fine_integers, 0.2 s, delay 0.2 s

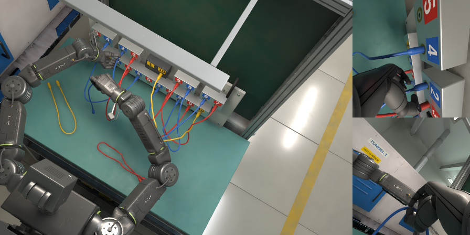R 514 148 384, 11 72 -68, 15 67 73, 0, tips 15 30 91, 16 44 92, 6 38 53, -8 36 47, -18 35 43. L 719 156 270, 58 -78 -22, 0 -27 96, 14, tips 14 -21 91, 14 -58 91, 5 -36 62, -8 -34 56, -17 -32 50. Base. Camera 16 -312 1710, 38 8 -92, 49 -86 13
51394,14796,38410,2783,28335,12369,0,1469,3024,9073,1582,4368,9245,576,3806,5261,-836,3635,4679,-1842,3512,4273,71900,15610,26965,17803,4308,5733,1405,1369,-2060,9051,1412,-5805,9141,536,-3646,6241,-801,-3354,5623,-1744,-3222,4966,0,0,0

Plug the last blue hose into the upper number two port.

51086,14717,38425,2784,28340,12374,0,1577,3836,8671,1778,3537,8652,575,3759,5286,-845,3621,4677,-1784,3432,4336,70451,17138,27466,17801,4308,5740,1366,1383,-2090,9072,1427,-5823,9200,537,-3691,6262,-899,-3367,5706,-1718,-3223,4976,12,0,-3
